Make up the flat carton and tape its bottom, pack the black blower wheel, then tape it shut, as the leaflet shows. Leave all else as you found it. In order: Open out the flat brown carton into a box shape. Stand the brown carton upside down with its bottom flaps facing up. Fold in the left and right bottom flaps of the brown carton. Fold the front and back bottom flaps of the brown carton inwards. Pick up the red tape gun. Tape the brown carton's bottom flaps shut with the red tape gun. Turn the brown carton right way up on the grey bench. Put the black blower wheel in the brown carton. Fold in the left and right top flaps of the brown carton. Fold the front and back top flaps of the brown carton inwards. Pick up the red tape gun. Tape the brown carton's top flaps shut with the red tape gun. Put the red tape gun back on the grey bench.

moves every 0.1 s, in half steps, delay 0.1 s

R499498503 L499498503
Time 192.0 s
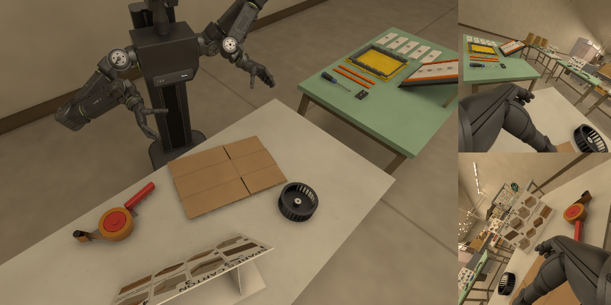C551 R446660410597510480478541412081t513490603i518589604m503589605r489590602l476588586e345684442 L540654462527551418408488463081t513510603i518411604m503411605r489410602l476412586e535599549

R499496503 L499496503
R499488503e500490500 L499488503e501490497
R499476503e500478500 L499478503e501478497
R498464501e500464500 L499464503e501462497
R498452501e500454500 L499452503e499452498
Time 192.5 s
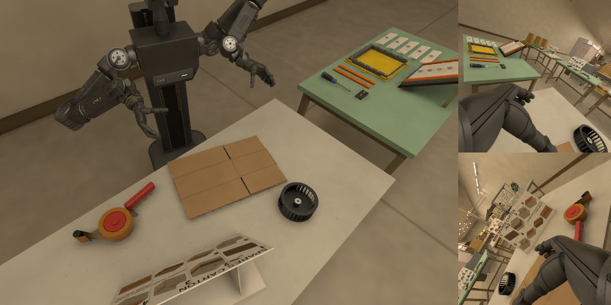C551 R446659410597511480478542412081t513490603i518589604m503589605r489590602l476588586e345683442 L540653462527551418408488463081t513510603i518411604m503411605r489410602l476412586e535598549

R498440501e503446498 L498438501e498446501
R499432503e504442495 L498432501e498442504
R499432503e505440494 L499432503e498442504
R499436503e503442498 L499438503e498444501
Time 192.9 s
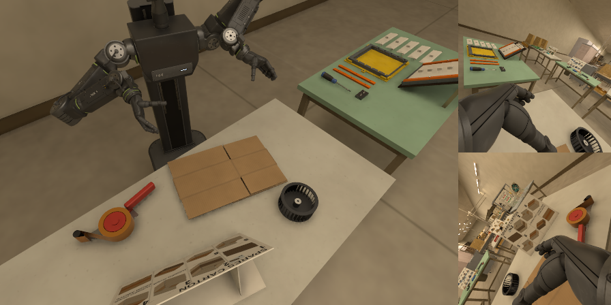C551 R446650410597511480478542412081t513490603i518589604m503589605r489590602l476588586e345675441 L539644462527551418408488463081t513510603i518411604m503411605r489410602l476412586e534590550

R499440503e502444499 L499440503e500444500
R499444503e500444500 L498444501e501444497
R499444503e500444500 L498444501e501444497
R499446503e500446500 L499446503e501444497
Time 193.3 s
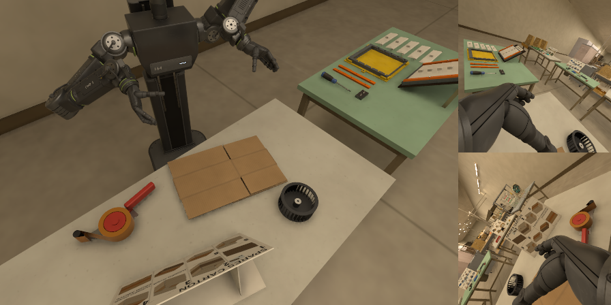C551 R446640410597511480478542412081t513490603i518589604m503589605r489590602l476588586e346666441 L539634462527551418408488462081t513510603i518411604m503411605r489410602l476412586e534580550

R498444501e500446500 L499444503e501444497
R498442501e502444499 L499442503e500444500
R498442501e502446499 L499442503e501446497
R499442503e502444499 L499442503e501444497
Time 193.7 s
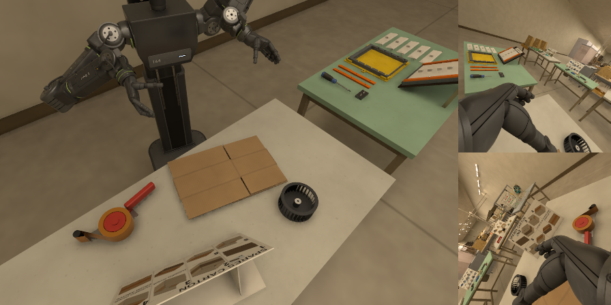C551 R446631410597511480478542412081t513490603i518589604m503589605r489590602l476588586e346657441 L539625462527551418408488463081t513510603i518411604m503411605r489410602l476412586e534572550

R499444503e500444500 L499444503e501444497
R499444503e500444500 L499444503e501444497
R499446503e500446500 L499446503e501444497
R499444503e500446500 L499444503e501444497
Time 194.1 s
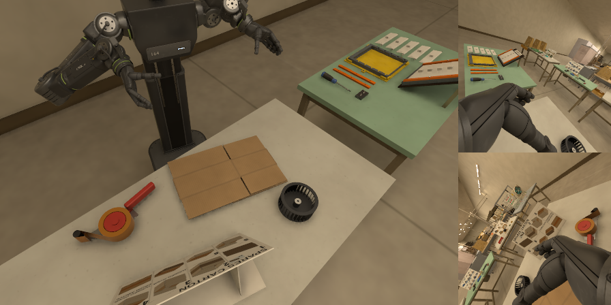C551 R446622410597511480478542412081t513490603i518589604m503589605r489590602l476588586e346648441 L540616462527551418408488462081t513510603i518411604m503411605r489410602l476412586e534563550

R499442503e500444500 L499442503e501444497
R499440503e500444500 L498442501e501442497
R499442503e500444500 L498442501e501442497
R499448503e498446504 L499448503e501444494
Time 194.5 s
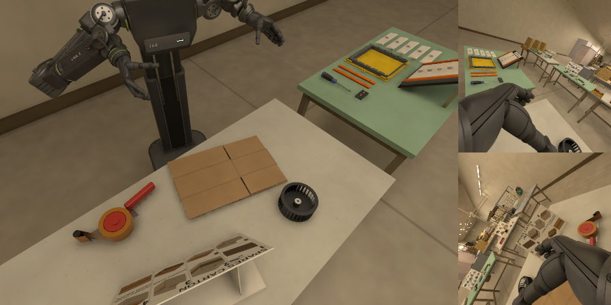C551 R446613410597511480478542412081t513490603i518589604m503589605r489590602l476588586e346639441 L540607462527551418408488463081t513510603i518411604m503411605r489410602l476412586e534554550

R498460501e495452506 L499458503e503448491
R498472501e496466505 L499472503e503464491
hold
R499494503
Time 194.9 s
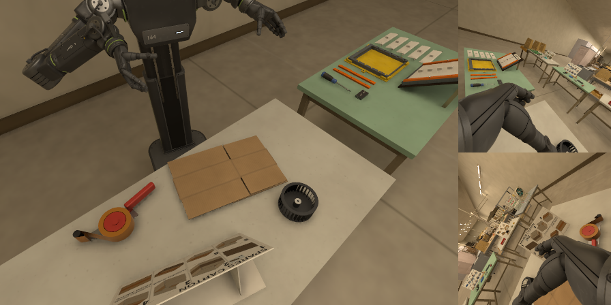C551 R446606410597511480478541412081t513490603i518589604m503589605r489590602l476588586e345631442 L540600462527551418408488463081t513510603i518411604m503411605r489410602l476412586e535545549

hold
hold
L499498503 B500502499
B500512493
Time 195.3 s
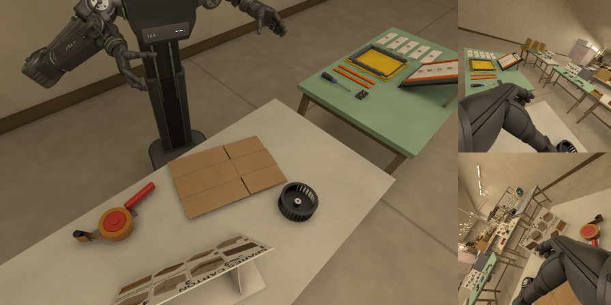C551 R446606410597511480478542412081t513490603i518589604m503589605r489590602l476588586e345630442 L540600462527551418408488463081t513510603i518411604m503411605r489410602l476412586e535545549

B501526484
B501540475
B502549470
B502553468
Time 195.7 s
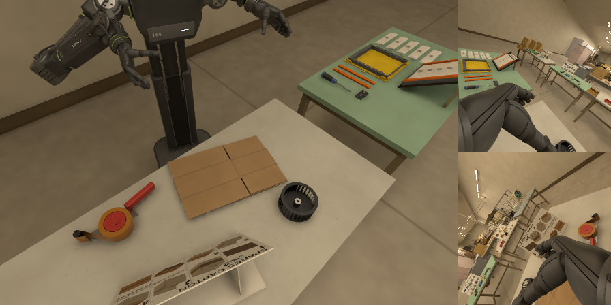C551 R449606414596510475473542413081t513490603i518589604m503589605r489590602l476588586e350630449 L545599461523551417406489467081t513510603i518411604m503411605r489410602l476412586e544545549

B502551469
B501543474
B501530482
B500514491
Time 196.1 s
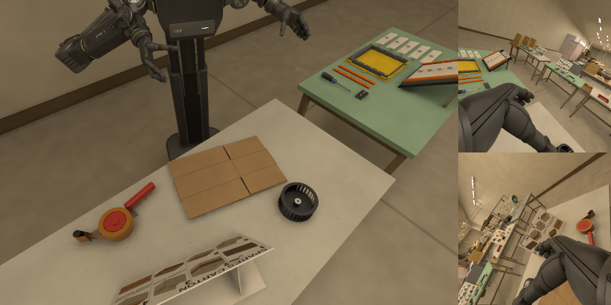C551 R460605420594511467466541416081t513490603i518589604m503589605r489590602l476588586e361630464 L560600460515551415404488475081t513510603i518411604m503411605r489410602l476412586e563545546

hold
hold
hold
hold
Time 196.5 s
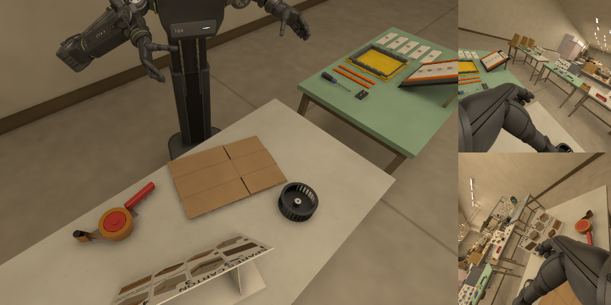C551 R458606420594510466465542416081t513490603i518589604m503589605r489590602l476588586e363630467 L558599459515551415404489476081t513510603i518411604m503411605r489410602l476412586e566544545

hold
hold
hold
hold
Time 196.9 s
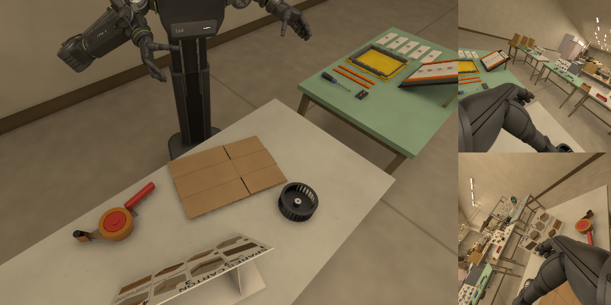C551 R459605421594511467465541416081t513490603i518589604m503589605r489590602l476588586e363630466 L560600459515551415404488476081t513510603i518411604m503411605r489410602l476412586e567545546

hold
Lt512493502i500495498m500498500
Lt538470498i502485492m500488498r500495498l499499499
Lt550444484i503478487m500474491r498486494l497497498
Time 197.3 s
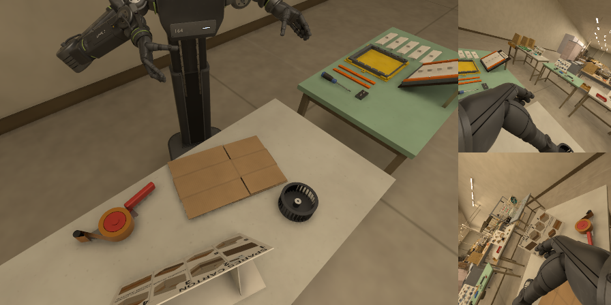C551 R459605421594511467465542416081t513490603i518589604m503589605r489590602l476588586e363630466 L559600459515551415404488476081t519507604i518409603m503409605r489410602l476412586e567545546

Lt536426467i504475481m500468485r497474485l494491493
Lt503429460i503482485m500474484r497479487l491484486
Lt484451471m500487490r497483486l493488489
Lm500494494
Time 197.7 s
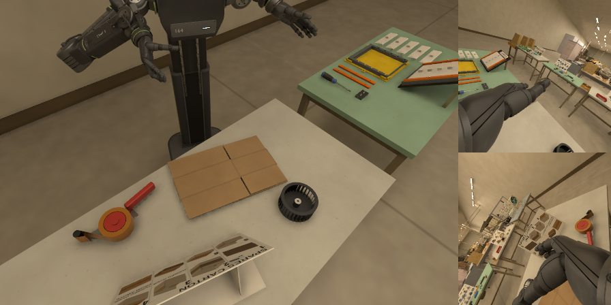C551 R459605421594511467465541416081t513490603i518589604m503589605r489590602l476588586e363630466 L559600459515551415404488476036t562428571i522384587m503375590r487385589l470402578e567545546

Lt490492496i501497496r499495495
Lt495498500i500499499l499498497
Rt512507502i500505498m500502500 Lr500499499
Rt538530498i502515492m500512498r499506498l499501499 Li500499499
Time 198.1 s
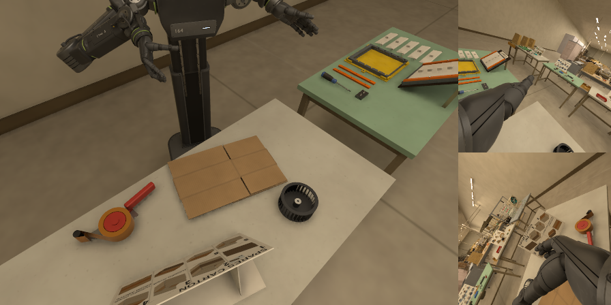C551 R459605421594511467465541416081t513490603i518589604m503590605r489590602l476588586e363630466 L559600459515551415404488476023t548413562i522383586m503371586r485379582l467398573e567545546

Rt550556484i503522487m500526491r498514494l497503498 Li500500499
Rt536574467i504525481m500532485r497526485l494509493 Li500500499
Rt504571460i503518485m500526484r497521487l491516486
Rt484548471m500513490l493512489 Li500497497
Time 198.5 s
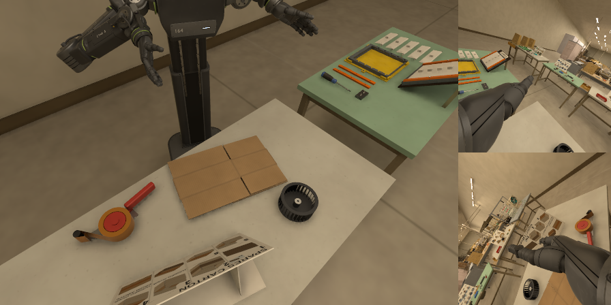C551 R459605421594511467465542416052t567551584i521612590m503619595r487610593l473591583e363630466 L559600459515551415404488476023t547413563i522384587m503371586r485378582l467397572e567545546

Rt481524486m500506494r499507493 Li501495494
Rt489508497i501503496r499506494l498502498
R499502503t495503500i500501499l499502497 L505502504501498502500
R502518499500498500500 L536516514506488513500e499498516
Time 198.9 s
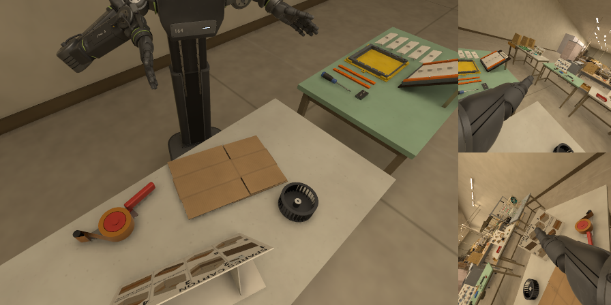C551 R459605421594511467465542416024t549586563i522617586m503628587r486620584l467601574e363630466 L559600459515551415404488476024t547413563i522382584m503371586r485378582l467397572e567545546

R504540495498496501500t498501500l500502497 L577534525515474529500e511510531
R506560491l500502498 L608550538521466541500e513514544
R507570488498494501500i500500499 L621560546525464551500e528532551
R509576484500494500500t501500500 L622570555526470555500e539550558
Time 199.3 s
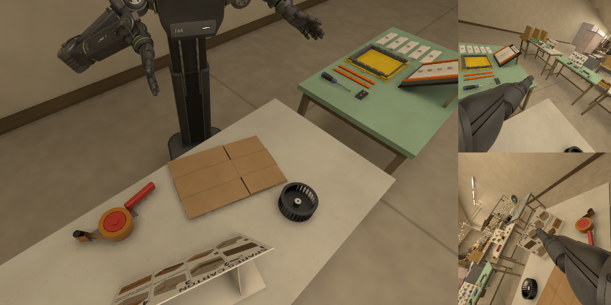C551 R459612419594511468467541415023t547587563i522618585m503629586r485622582l467602573e362632469 L571605462517560421410476463024t547413563i522382584m503371586r485378582l467397572e568546550

R510580479503492498500l499501498 L615578562526478560500e538552559
R509586474504490495500l499501498 L607586572522488565500e540568569
R509592467505486494500i501505494 L597592579517498568500e542586580
R510600457509482492500t499500500l500501498 L585598589504510573500e537606601
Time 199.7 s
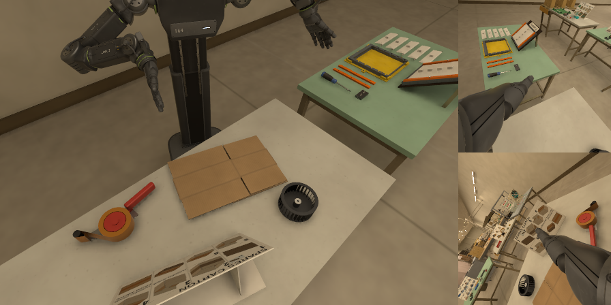C551 R461625416596510473472543414023t547587563i522615587m503629586r485622582l467603573e361636473 L589619472503573432427455449024t547413563i522382584m503371586r485378582l467397572e574554560

R512606446515480490500 L573606593487524574500e523604605
R512612436521476488500 L557612587461534568500
R511612427528472488500l500501498 L541614571439536559500
R505608422532470490500 L519620535424530545500
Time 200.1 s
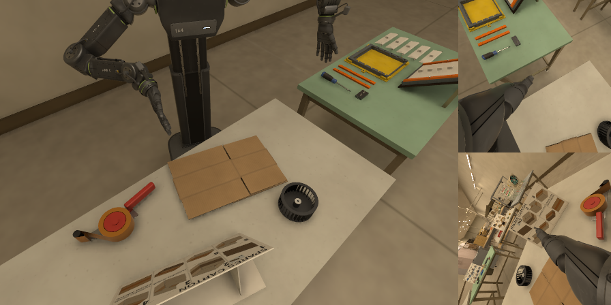C551 R464642407599506486485551415024t546587563i522618584m503629586r485622582l467602573e362639475 L599635486465560428446425463024t547413563i522382584m503371586r485378582l467397572e578570577

R495598419533474495500 L499628498422522531500
R487584424532480500500 L477630460434516521500
R487570434528484505500 L460622431450512515500
R488560450524484508500 L446608411468512510500
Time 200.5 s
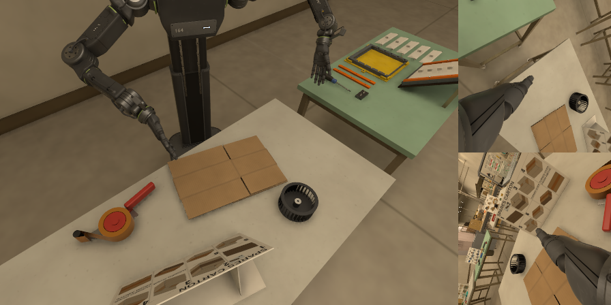C551 R464658396600504502499566425024t546587563i522618584m503629586r485622582l467601574e366633466 L599653485447519418460408505024t547413563i522382584m503371586r485378582l467397572e581588584

R488554462523486509500 L437596400480512509500
R488550472521488510500 L429584396489514505500
R488548475521490513500 L422576393495516503500
R488548479519492514500 L417568389500518500500
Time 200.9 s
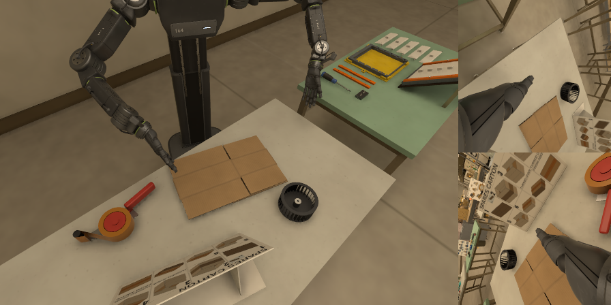C551 R463667390599508511501575434024t546587563i522618584m503629586r485622582l467602574e374636462 L589668469440505420466408520024t547413563i522382584m503371586r485378582l467397572e587602571

R488546479518494516500i500499500 L412562388503520498500
R488544482517496518500 L408554386507522495500
R486544483517496518500 L405546386507522493500
R485544486517496518500i500504495 L402538388508524490500e490526364
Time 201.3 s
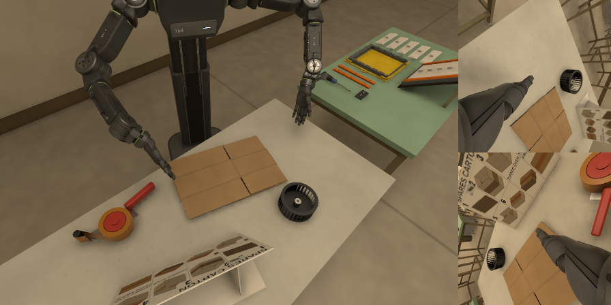C551 R461674386598514515498581441023t546587563i522616586m503629586r485622582l467602574e380637458 L578677453433506426467408522024t547413563i522382584m503371586r485378582l467397572e590610552

R485544489517496518500 L400532389507524488500e481512358
R486544490515496519500 L398524390507524486500e471504355
R486542490515498519500 L399518395506522484500
R490530492510498515500 L421510423504516488500
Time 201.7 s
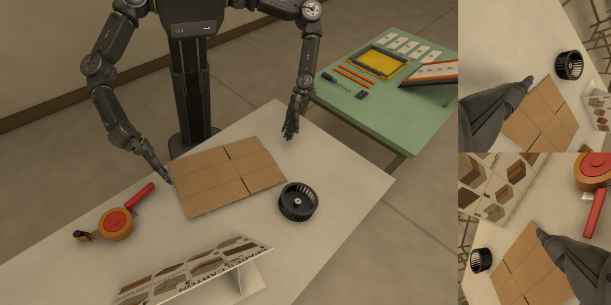C551 R459682384596521519491586449024t546587563i522618585m503629586r485622582l467602573e385637455 L562684435424513437465409523024t547413563i522382584m503371586r485378582l467397572e588614531

L453504457
L481500486
Rl499502498
hold
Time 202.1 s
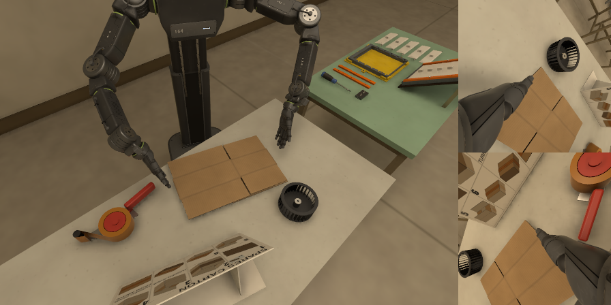C551 R458686383594526521486587453024t546587563i522618585m503629586r485622582l467602573e389636453 L552685425420518442462411524024t547413563i522382584m503371586r485378582l467397572e584614519

hold
Rl500501499
hold
hold
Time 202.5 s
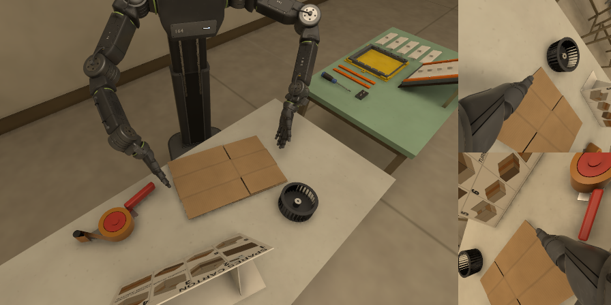C551 R458686383594526521486587453024t546587563i522618584m503629586r485622582l466604571e389636453 L552685425420518442462411524024t547413563i522382584m503371586r485378582l467397572e584613518

L498498504
hold
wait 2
R501518504 L497520502
R501538504 L494540502
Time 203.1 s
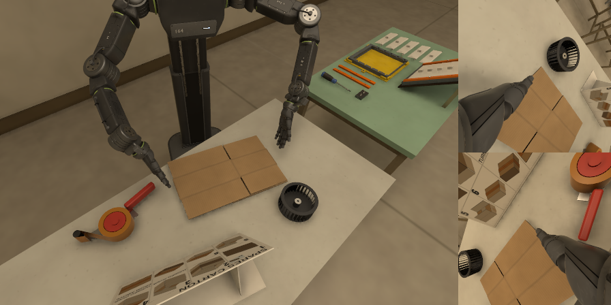C551 R458686383594526521486587453024t546587563i522618584m503629586r485622582l466604570e389636453 L552685425420518442462411524024t547413563i522382584m503371586r485378582l467397572e584613518

R502556506 L494558502
R503560505i501500500 L496564501
R506558505i501500500 L494562499
R507554507i500500499 L492558498
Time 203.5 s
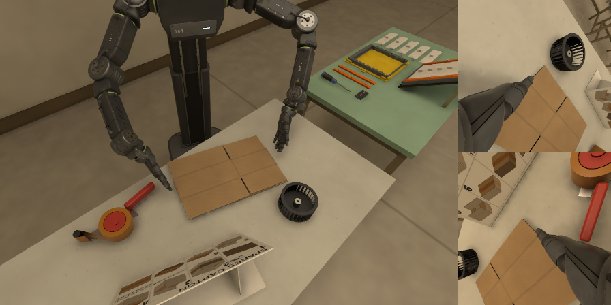C551 R458693383594526521486587453024t546587563i522618584m503629586r485622582l466604570e393639453 L551693425420518443462411525024t547413563i522382584m503371586r485378582l467397572e582620517

R512540511i500500499 L486542497
R518526512 L481528496
R523510513i500504495 L477514494
R525496515e501496497 L477504491
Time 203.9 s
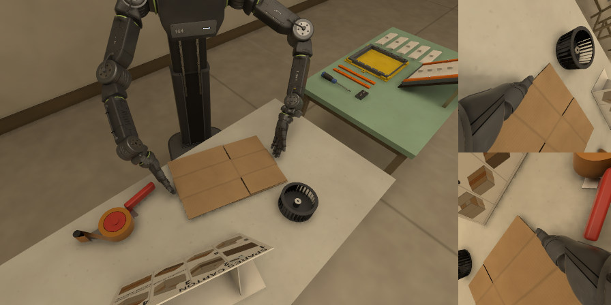C551 R460701384594526521486587453023t546587563i522616587m503629586r485622582l466604570e398642454 L550701425420518443463411524024t547413563i522382584m503371586r485378582l467397572e579627516

R525482515 L477502491m500499499
R523472513m501501499 L481502494m499499498
R525466512m501499501r500498502 L484502494501500502500m499499498r498500500
R528462512m501497503r500497503 L485502496m498499498r497500501
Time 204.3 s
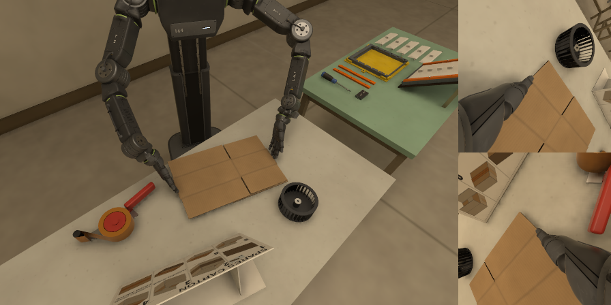C551 R463700386594527520486587452025t546587563i522618585m503631584r485624580l466604570e397641454 L547701423421519442461411524024t547413563i522382584m505371586r487378581l467397572e578626514

R531462513 L485502496m498501501
R536464517m500495506 Lm497501501r496502502
R540466519m500493509r499495506 L486504497m497501501
R546468522m500491512r499493509 L486504497
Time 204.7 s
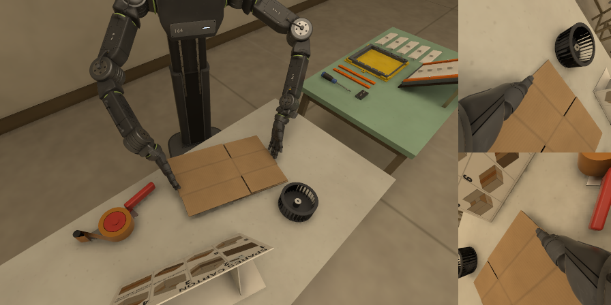C551 R466695387594529520484586452027t546587563i522618584m504635578r485627574l466604570e393639453 L546701423422521442459412523025t547413563i522382584m505369583r487376580l467397572e578624512

R549470522m499489514r499491512 Lm497501502r495504504
R550474524m499486518r499489515 L486504497m497502503r495504504
R543480521i500499500m499487517r498487517 Lm496503504r494505506
Rm498483520r498486518 Lm496504506r494506508
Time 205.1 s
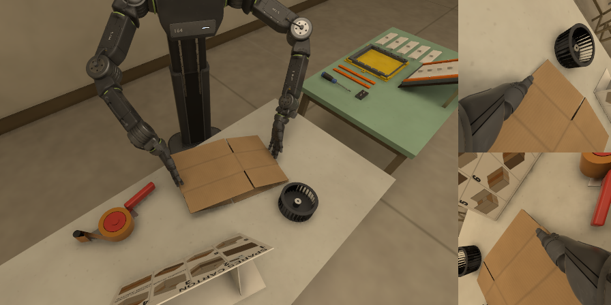C551 R470689389593531519482585451028t546587563i522618584m505637573r486630569l466604570e392637453 L546701423422523441458412522026t547413563i522382584m505367580r487375577l467397572e578624511

Rr498485519 Lm495505506r494507509
Ri501504495m497480523r497484520 Lm495506507r493508509
Rm497480522r497483520 L482504498m495508510r493510511
Rm497479523r497482521 Li499500500m495509511r493510511
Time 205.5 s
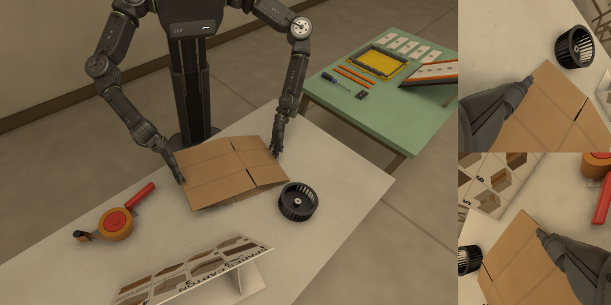C551 R471688389593532518480584450026t546587563i522616587m505636575r486629571l466604570e391636452 L547701423423524441456413522027t547413563i522382584m505366579r487374576l467397572e578623511

Rm496478523r497481521 Li499500500m495510512r492509510
R527484515m496477523r497480521 Li500500499m495511512r492509510
R530458516m496477523r496480521 Li500500499m495512513r492510511
R531434517m496476522r496479520 L472504495m495513513r492511511
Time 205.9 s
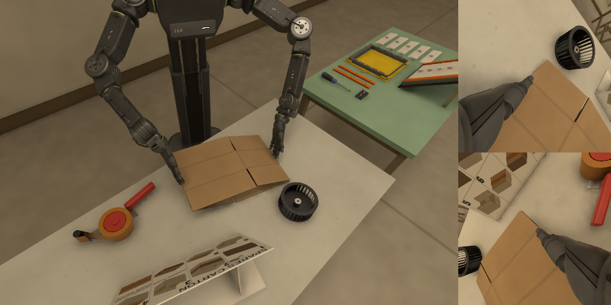C551 R471688389593533518480584450026t546587563i522618585m505634579r486627575l466604570e391635452 L547701423423524441456413522026t547413563i522383586m504367580r486374577l467397572e578623511

R531422517m496476521r497479520 L463504492i501496495r492511511
R531420517m496478518r497478518 L449504486m496512513r492512512
R528422517m496481515e493476493 L436502481m496513514
R529426514e496474491 L421502474495504521500m496514515
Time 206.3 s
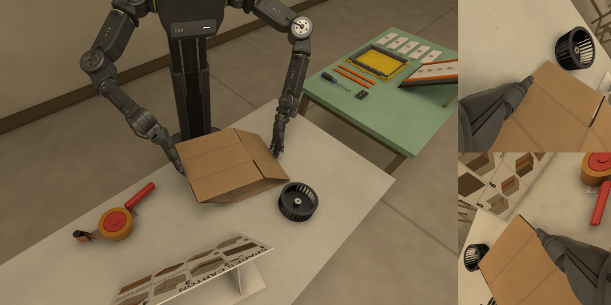C551 R473676390593532518481584450021t546587563i522618585m504622592r486616588l466604570e388631451 L547701423423525441455413522025t547413563i522383585m504368581r486375577l467397572e578622510

R529432514m496488508r496493505 L414500469492504524500m496514514r492514514
R540444519r496499501 L412498470488504535500m496516515r492515514
R551456526m496498501r496504498 L419494473483504546500m497515515r492515514
R563476532m495507496r501510492 L442492482478504553500m499512511r495512510
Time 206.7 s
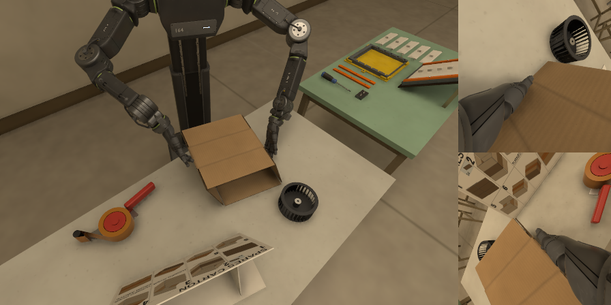C551 R477663392594530519483585451012t547587563i522618584m505604604r483604596l466604570e387626449 L538701419422520441459412523023t547413563i522382584m501373587r483380583l467397572e574624506

R567486534m497509495r503514488 L470490491477502555500m500510508r498508506
R571502541m499508495r503513489 L491492504476500550500m500505503r500504503
R570516539m499507495 L500496507477498547500m500502501r501501501
R568530536i500502497m500506495r501503497 L506500505479498543500m501499499r504493495
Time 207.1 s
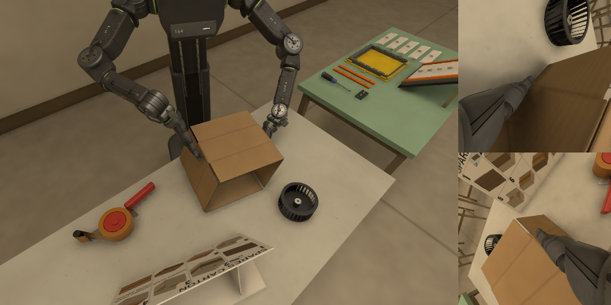C551 R487661396594527520485587452017t547587563i522618584m500615598r485618585l466604570e391626448 L530700415418492443485407534018t547413563i522382584m499384597r477392593l467397572e569642513

R565538531i499500500m500505495r500501498 L511502505481498540500m501498499r504492494
R562546530m501504496r500500499 L512504507483498536500m502498499r506491493
R559548530m501504496r500499500 L512504507485498535500i500501500m502498499r505492493
R547538526i500500499m502505495r500499500 L508502509486500526500m503498498r503495494
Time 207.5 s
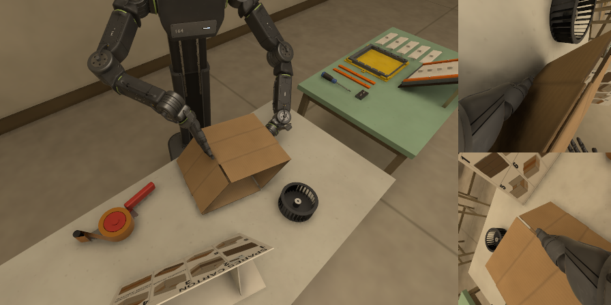C551 R498667401594527521486587453021t546587563i522617585m501624590r485620584l466604570e398629447 L532700416423469444505410543021t547413563i522382584m500379593r482384587l467397572e562652516

Rm502505494r500503496 Lm504498498
R514516510m500505495r498503496 L498498504494500509500i500496495m503499499
Ri501503496r497503496 Lm501498498r500499499
Ri501505494 Li499497495m500498498
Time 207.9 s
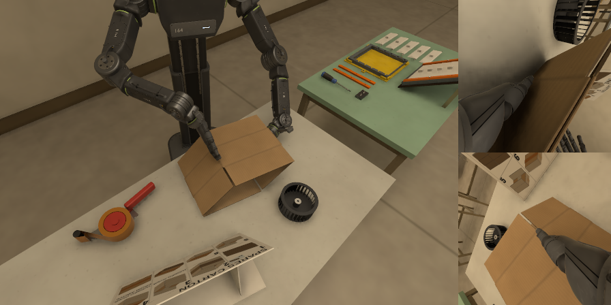C551 R503670404594529520484586451023t546587563i521615587m505629585r490620584l466604570e403631447 L534700418427458446515414548023t547413563i523382585m505373588r485379582l467397572e557655514

Rm499501498r495502497 Li499497496
Rr495502496 Li499498496m499499499
Rm498500499r494502496 L501500497i500498496
Rm499498503r493502496 Li500498496
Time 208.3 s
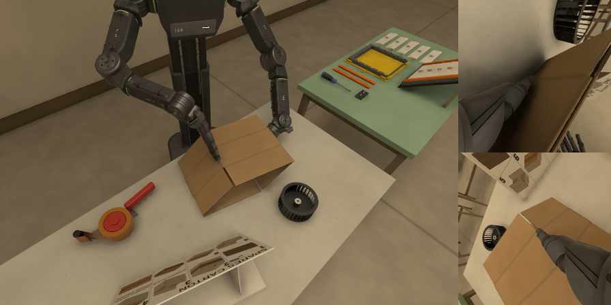C551 R503670404593530520483586451025t546587563i522618585m504632582r490621583l466604570e403631447 L533699418428457446516414548025t547413563i522380583m505371585r485378581l467397572e556655513

Rm500497504r492502495 Li500498496
Rm500499502r491502495 Li500499496
Rm500497504r491498499 Li500499497
Rr490501495 Li500500499m499499499
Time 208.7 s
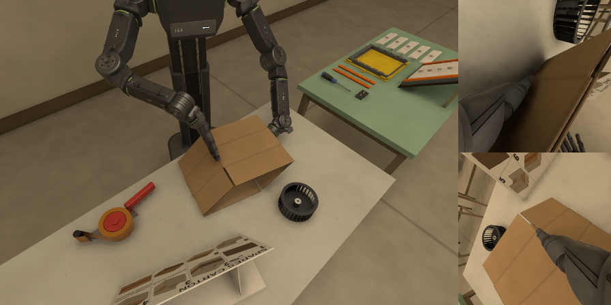C551 R503670404593530520483586451025t546587563i522618584m503631583r490622581l466604570e404631447 L533699418428456446516414548026t547413563i522380582m504370585r485378581l467397572e556655513

Rm500496504r490499498 L499498503500500500500i500500501
Rr490499499
Rm499496504 Lm499500500r501501501
Rr495498503 Lm499501500r500501502
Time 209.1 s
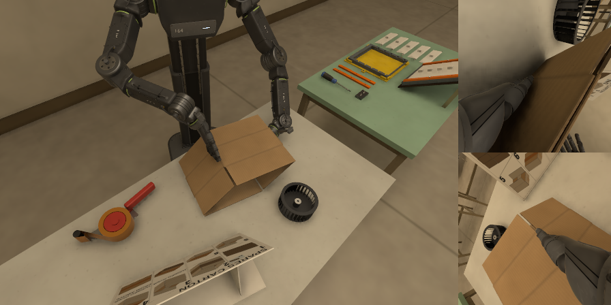C551 R504671404594529520484586451025t546587563i522618584m505630584r481624575l466604570e403631447 L534700417428457446515414548026t547413563i522379580m504370585r485378581l467397572e557655514

Rm498497504r496498504
Rr496498504 Lm499500499
Rm498496504r497498504 Lm499502502r500502503
Rm498496505r497497504 Lm498501501r500504504
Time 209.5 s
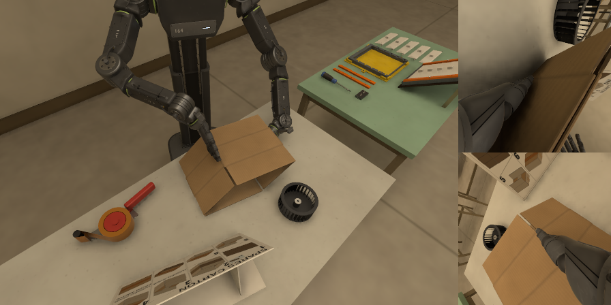C551 R504671404594529520484586451025t546587563i522618584m504630584r481624577l466604570e403631447 L534700417428457446515414548026t547413563i522379581m504370584r485378581l467397572e557655514

Rr498497504
Ri500500499r499497504 Lm498501501r500503502
Rr499497505 Lr500501500
Ri500500499r500497505
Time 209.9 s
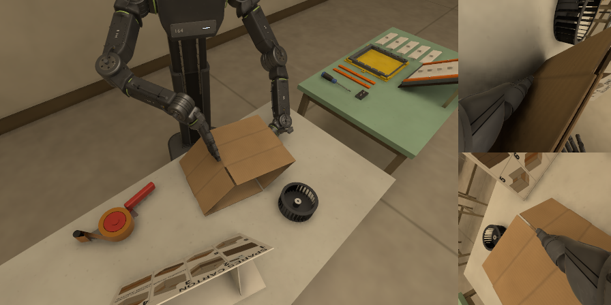C551 R504671403594529520484586451024t546587563i522618584m504629586r481624578l466604570e403631447 L534700417428457446515414548026t547413563i522379581m504371585r486378582l467397572e557655514

Ri501503496m497496503 Lr499502502
Rr501495506 Lr499502502
Rm497498502r501496505 Li501501501
Ri500503496m497497503r502496505
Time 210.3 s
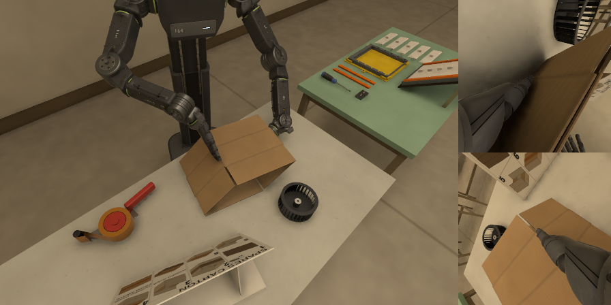C551 R504671404594529520484586452023t546587563i522617585m504628586r482623580l466604570e403631447 L534700417428457445515413548026t547413563i522379581m504371584r485378581l467397572e557655514

Rm497498502r502496505
Rm496498502r502496505 Lm498501502r499502504
Rr502496505 Li500501501
Rr503496505 Lr499502503
Rr503495505 Lm498502503r499501501
